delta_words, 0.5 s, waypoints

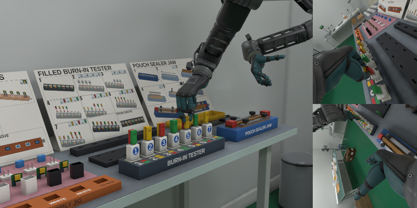R 451 135 1482, 58 -2 -81, -59 68 -44, 96, tips 15 -12 123, 21 106 124, 4 106 125, -13 107 122. L 96 268 1203, 1 100 -3, 66 2 75, 4, tips 15 -33 124, 16 -61 125, 6 -44 63, -10 -42 56. Base. Camera 391, 0 18 98, 100 0 0

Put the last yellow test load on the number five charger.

R right 0t500500500i500500500m500500500r500500500 L right 1 down 6 away 1 tipnear 1 close 4t502485495i502514495m500500501r500500501 B500500500
